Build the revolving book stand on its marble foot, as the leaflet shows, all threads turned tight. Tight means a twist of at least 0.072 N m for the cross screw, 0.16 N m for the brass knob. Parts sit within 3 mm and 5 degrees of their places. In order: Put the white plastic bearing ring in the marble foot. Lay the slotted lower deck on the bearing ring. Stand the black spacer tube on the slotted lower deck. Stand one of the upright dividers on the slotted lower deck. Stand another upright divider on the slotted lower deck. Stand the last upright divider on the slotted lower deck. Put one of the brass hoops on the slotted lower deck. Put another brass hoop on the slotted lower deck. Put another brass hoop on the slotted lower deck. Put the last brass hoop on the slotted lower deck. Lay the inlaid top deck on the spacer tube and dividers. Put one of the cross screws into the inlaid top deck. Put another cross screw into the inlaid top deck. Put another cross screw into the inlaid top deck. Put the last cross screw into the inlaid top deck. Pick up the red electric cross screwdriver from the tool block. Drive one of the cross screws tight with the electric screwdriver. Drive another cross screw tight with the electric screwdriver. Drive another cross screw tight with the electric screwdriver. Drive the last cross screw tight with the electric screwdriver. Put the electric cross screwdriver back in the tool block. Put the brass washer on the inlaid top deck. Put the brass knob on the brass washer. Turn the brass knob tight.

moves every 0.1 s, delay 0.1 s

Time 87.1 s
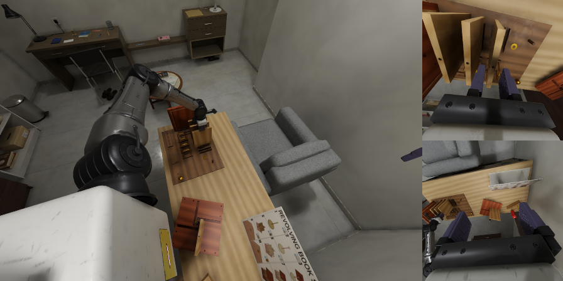C558 R609571271500600500533500406094e573538199 L482693395499600500534500406030e433587368 E571558

L499518500500500499500
L499523499
L499522500
L500519500
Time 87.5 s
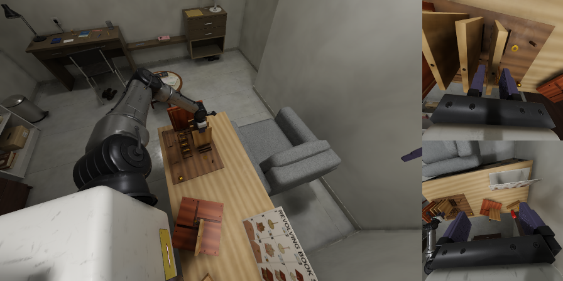C558 R609571271500600500533500406094e573538199 L482700395500600500534500406030e436593367 E571558

L500514499
L500507500
hold
hold
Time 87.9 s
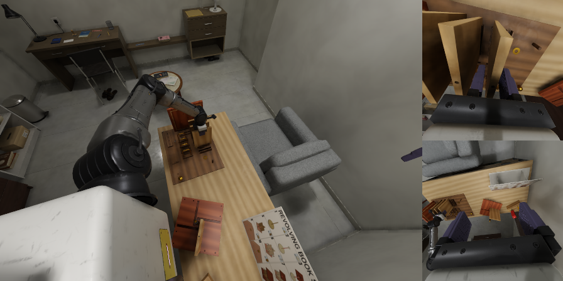C558 R609571271500600500533500406094e573538199 L482705395500600500534500406030e438596366 E571558

L500500500500500500470
hold
hold
hold
hold
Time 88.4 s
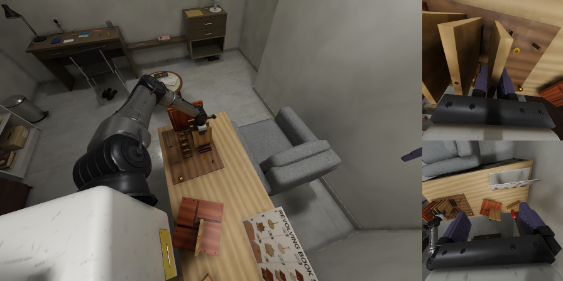C558 R609571271500600500533500406094e573538199 L482705395500600500534500406012e438596366 E571558

hold
hold
hold
L500486500
L500471500
